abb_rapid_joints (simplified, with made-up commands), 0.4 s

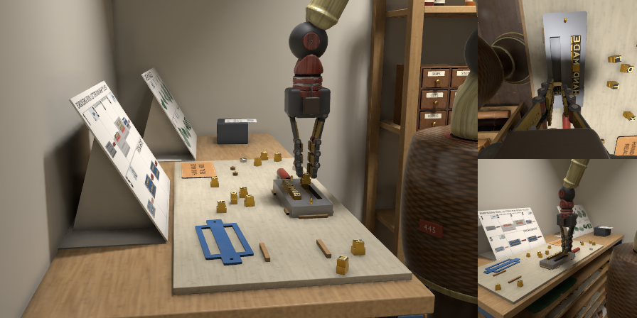R joints 27 1 38 113 1 28 -95, 400 -187 917, 0 0 -100, 92 -40 0, 14. Torso joints 240. Base. Camera 1088 713 1197, -48 -85 -22, -87 50 -1
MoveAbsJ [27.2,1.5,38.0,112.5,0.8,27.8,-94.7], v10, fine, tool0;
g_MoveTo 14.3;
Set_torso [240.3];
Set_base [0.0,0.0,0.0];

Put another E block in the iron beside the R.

MoveAbsJ [27.4,2.1,38.7,112.4,0.1,26.4,-94.2], v30, fine, tool0;
g_MoveTo 9.8;
Set_base [0.2,0.0,0.0];
